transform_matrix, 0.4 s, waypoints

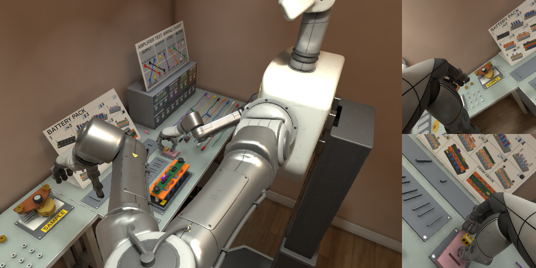R 601 -197 32, 12 0 -99, 96 27 11, 31, tips 14 25 135, 26 72 135, 7 73 135, -11 43 71. L 464 402 423, 0 0 -100, -100 0 0, 104, tips 9 10 133, 25 -112 135, 7 -113 135, -11 -113 131. Base. Camera -19 739 1013, 33 -71 -62, -89 -46 5
right matrix: -0.269 0.956 0.115 0.601 0.963 0.270 0.002 -0.197 -0.030 0.111 -0.993 0.032; gripper: 0.031; thumb: 0.014 0.025 0.135; index: 0.026 0.072 0.135; middle: 0.007 0.073 0.135; ring: -0.011 0.043 0.071
left matrix: -0.001 -1.000 0.002 0.464 -1.000 0.001 0.000 0.402 0.000 -0.002 -1.000 0.423; gripper: 0.104; thumb: 0.009 0.010 0.133; index: 0.025 -0.112 0.135; middle: 0.007 -0.113 0.135; ring: -0.011 -0.113 0.131
base: 0.000 0.000 0.000

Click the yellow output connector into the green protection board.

right matrix: -0.025 0.998 0.066 0.603 1.000 0.025 -0.004 -0.204 -0.006 0.065 -0.998 0.030; gripper: 0.030; thumb: 0.014 0.026 0.135; middle: 0.006 0.072 0.135
left matrix: 0.000 -1.000 -0.001 0.464 -1.000 0.000 -0.001 0.402 0.001 0.001 -1.000 0.424
